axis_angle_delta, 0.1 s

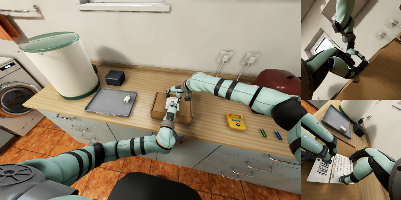R 570 -8 94, 1 2 -100, 48 88 2, 57, tips 13 4 104, 18 74 105, 4 73 104. L 492 -11 106, 84 0 -54, -54 5 -84, 15, tips 13 -24 105, 18 -52 105, 3 -52 105. Base. Head 13 43. Camera 108 18 570, 66 16 -74, 22 -97 -2

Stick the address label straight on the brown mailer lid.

right position: 0.0 -0.1 -0.7; rotation: 0.95 -0.26 0.15 0.4; gripper: 5.5; thumb: 0.0 0.3 0.0; index: 0.0 0.1 0.0; middle: 0.0 0.1 0.1
left position: -0.7 0.0 0.1; rotation: -0.47 0.24 -0.85 0.1; thumb: -0.1 0.0 -0.2; index: 0.0 -0.1 0.0; middle: 0.0 -0.1 0.0
base: 0.0 0.0 0.0
